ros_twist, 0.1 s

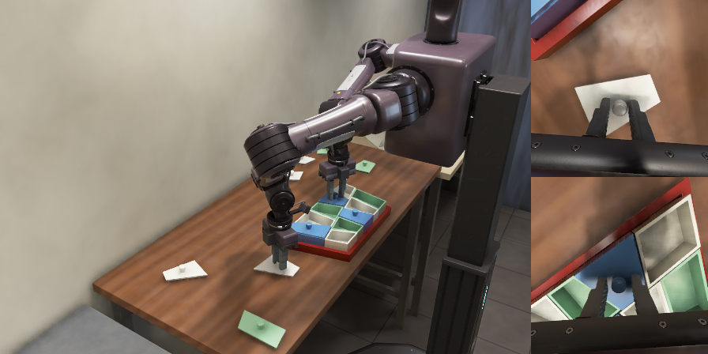R 335 -68 920, 0 0 -100, -50 -86 0, 31. L 327 282 875, 0 0 -100, -90 43 0, 24. Base. Camera -284 1244 1739, 50 -73 -46, -83 -56 -1

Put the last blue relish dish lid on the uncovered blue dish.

right_twist: {linear: {x: 0.000, y: 0.000, z: 0.000}, angular: {x: 0.00, y: 0.00, z: 0.00}}
right_gripper: {position: 0.037}
left_twist: {linear: {x: 0.000, y: 0.000, z: 0.000}, angular: {x: 0.00, y: 0.00, z: 0.00}}
left_gripper: {position: 0.010}
cmd_vel: {linear: {x: 0.000, y: 0.000}, angular: {z: 0.00}}
